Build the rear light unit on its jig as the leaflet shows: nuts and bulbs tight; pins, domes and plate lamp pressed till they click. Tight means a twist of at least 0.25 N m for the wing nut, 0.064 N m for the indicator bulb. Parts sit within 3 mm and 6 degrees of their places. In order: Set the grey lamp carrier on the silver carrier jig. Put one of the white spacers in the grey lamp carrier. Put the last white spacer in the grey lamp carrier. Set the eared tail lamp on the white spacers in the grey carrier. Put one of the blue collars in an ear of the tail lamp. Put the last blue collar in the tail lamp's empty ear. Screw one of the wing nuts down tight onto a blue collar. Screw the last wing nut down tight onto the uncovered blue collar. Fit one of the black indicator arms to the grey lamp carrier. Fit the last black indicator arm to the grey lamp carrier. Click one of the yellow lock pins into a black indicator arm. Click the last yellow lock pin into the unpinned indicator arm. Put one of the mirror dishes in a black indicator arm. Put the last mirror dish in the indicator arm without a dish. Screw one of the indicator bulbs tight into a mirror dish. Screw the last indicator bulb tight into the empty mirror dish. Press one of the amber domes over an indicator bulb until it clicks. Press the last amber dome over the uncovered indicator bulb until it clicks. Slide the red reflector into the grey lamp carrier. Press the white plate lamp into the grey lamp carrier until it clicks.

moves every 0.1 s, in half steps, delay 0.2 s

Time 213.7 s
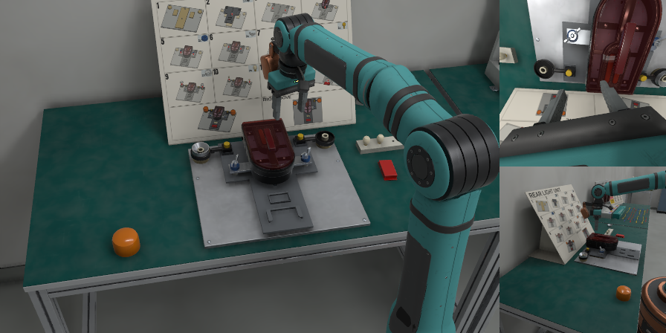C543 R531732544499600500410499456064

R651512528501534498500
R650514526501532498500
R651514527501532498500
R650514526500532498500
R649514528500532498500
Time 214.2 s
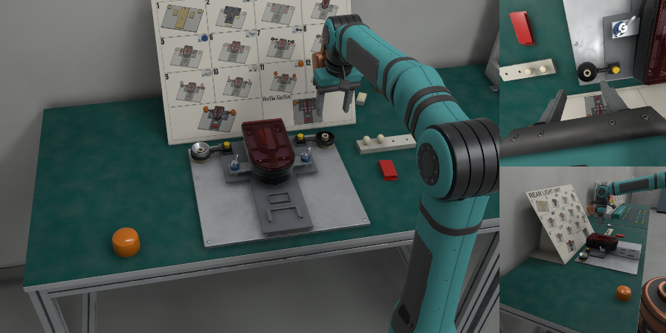C543 R560735550499600500403499477064

R650514527500532498500
R650516528500532498500
R648518527500532498500
R649520527500532498500
R648522526500532498500
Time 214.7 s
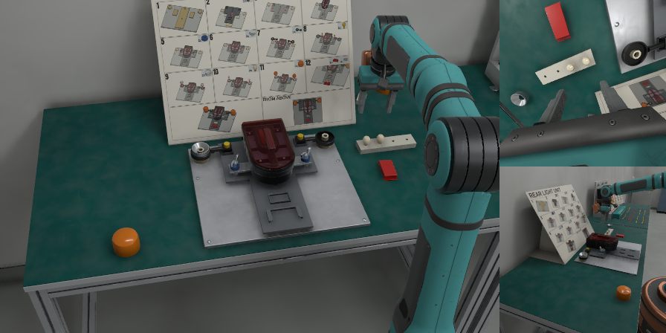C543 R592738556499600500400499501064

R648524528502532498500
R647528528502532498500
R645532527502532498500
R635536525500530498500
R620540521500526498500
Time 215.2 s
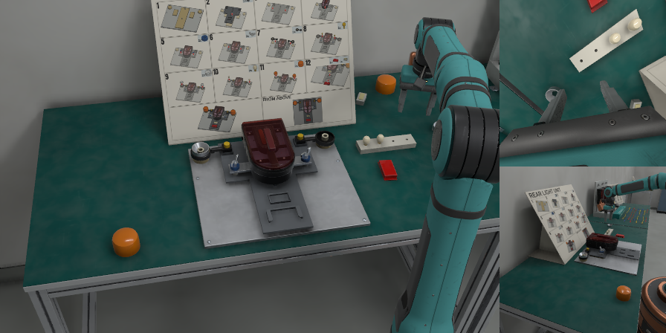C543 R618743561499600500402499521064

R592538516499520498500
R564532511501514497500
R538520506
hold
hold
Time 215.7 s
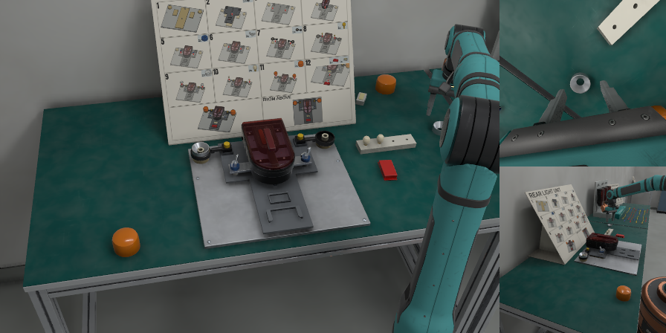C543 R638750565499600500407499536064

hold
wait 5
R496498500
hold
hold
R497496497
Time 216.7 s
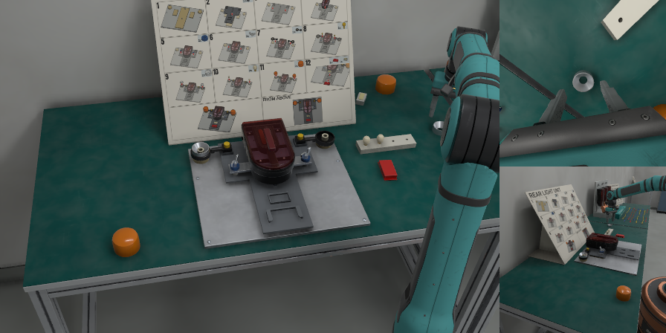C543 R640751565500600500407500536064

hold
hold
R499518498
R499538498
R499550498
R499546496
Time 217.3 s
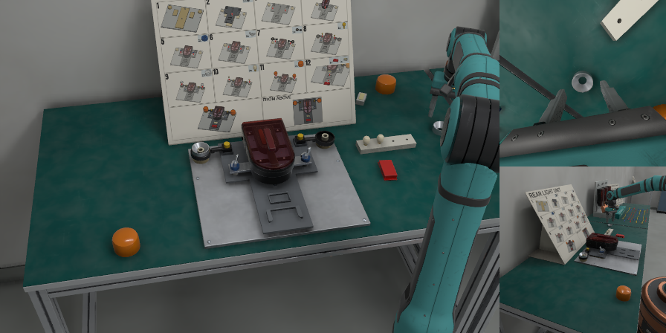C543 R639751565500600500407500536064

R499528496
hold
hold
R499500498500500500477
hold
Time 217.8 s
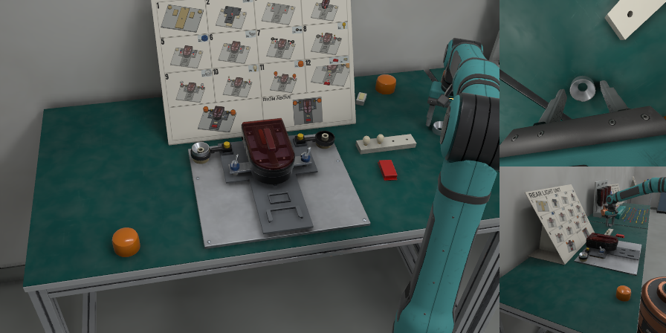C543 R639759565500600500407500536064

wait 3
R497498499500500500494
hold
hold
R495476498
R487454494500502500500
R464426490500504500500
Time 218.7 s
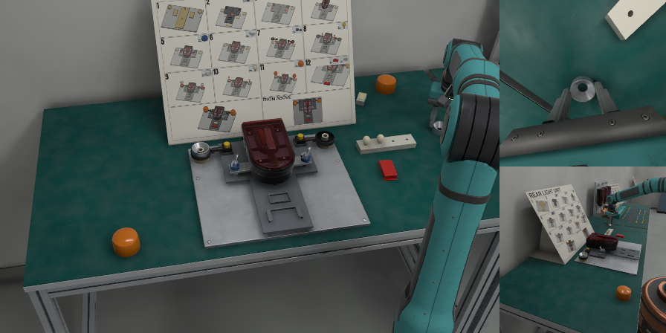C543 R639760565500600500407500536045

R436412484500506500500
R406418479500506500500
R384434474500508500500
R371452472500510500500
R365466469500510500500
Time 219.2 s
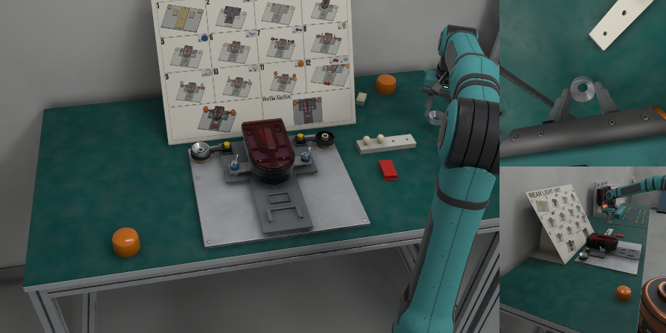C543 R631748563500600500408500539045

R361478468501510502500
R360486468501510502500
R358492468499510503500
R357496468499510503500
R357500468499510503500
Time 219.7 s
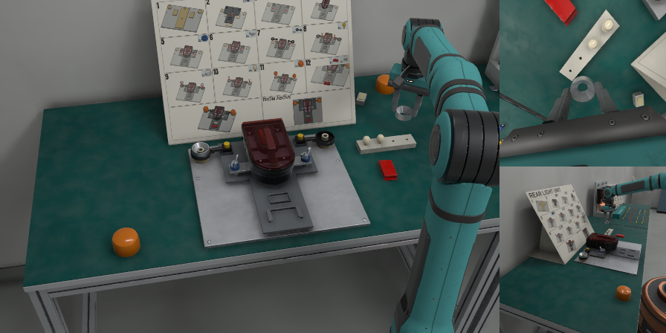C543 R605741558501600500411500545045

R358502467500510500500
R356508467500510500500
R360512469500510500500
R370516472501510502500
R386520473499510503500
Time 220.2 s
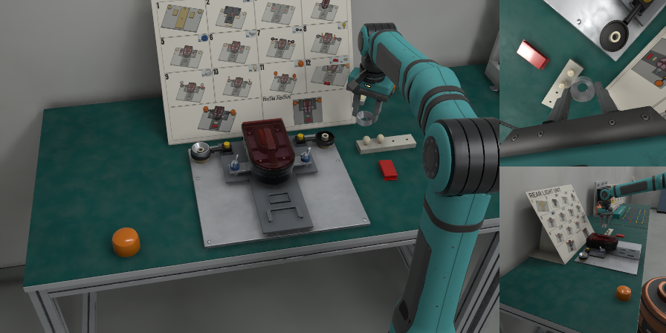C543 R577741552501600500414501551045

R412522480
R436522486
R463514491501502502500
hold
hold
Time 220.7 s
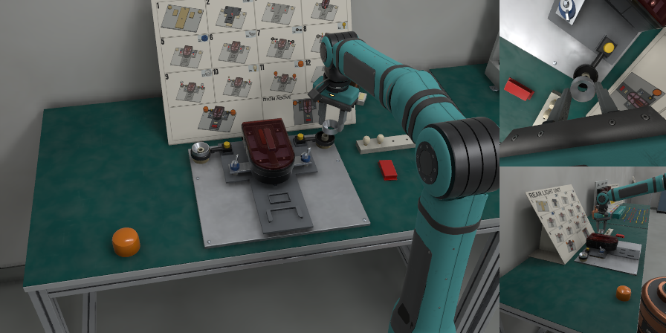C543 R556745548500600500417500555045

hold
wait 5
R502500499
hold
hold
R502498499
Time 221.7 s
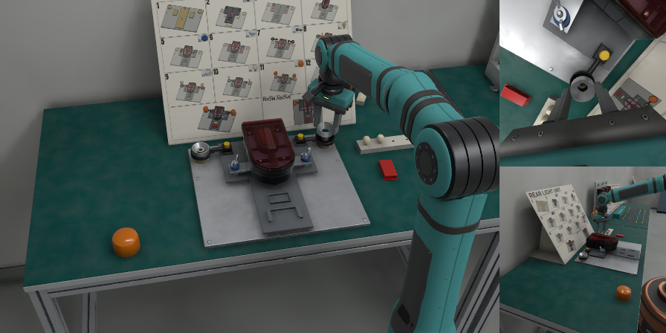C543 R554747547500600500417500556045

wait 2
R501504497
R501510497
R501516497
R501518497
R501520497
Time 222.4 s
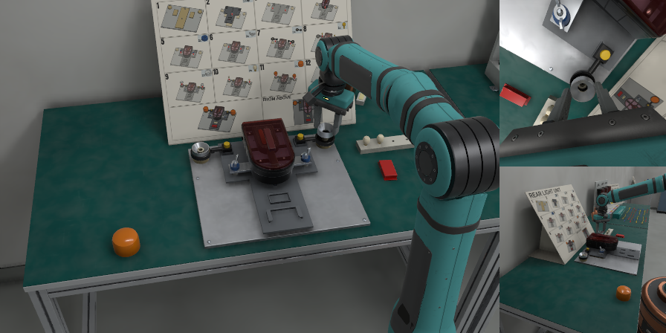C543 R554748547500600500417500556045

R501522497
hold
hold
hold
hold
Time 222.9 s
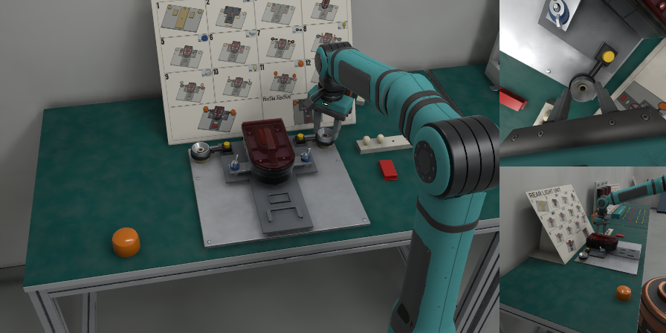C543 R554752547500600500417500556045

hold
R502498499500500500513
hold
hold
R499498498
hold
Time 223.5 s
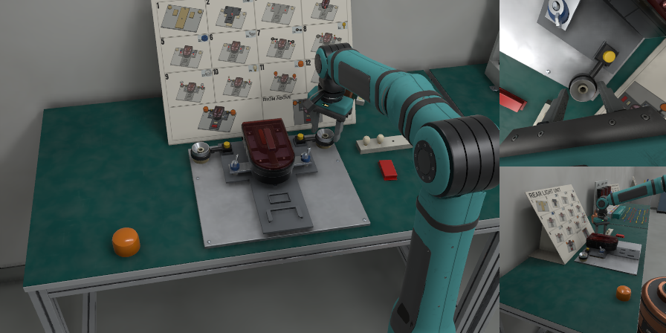C543 R554752547500600500417500556058

hold
hold
R503476498500496500500
R509454499500488500500
R523436499500466500500
R539430499500442500472
